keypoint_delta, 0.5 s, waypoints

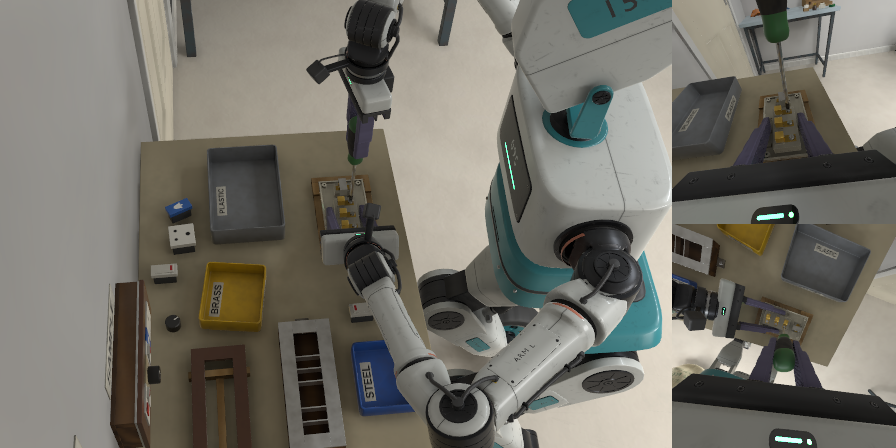R 94 1047 950, 0 100 0, -31 0 95, 29. L 86 1214 923, -11 51 85, 99 0 13, 50. Base. Camera 1243, 4 80 59, 100 -5 0

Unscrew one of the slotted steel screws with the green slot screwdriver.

R500500501472500530527500470 L501507499500505498500505498 B499500500
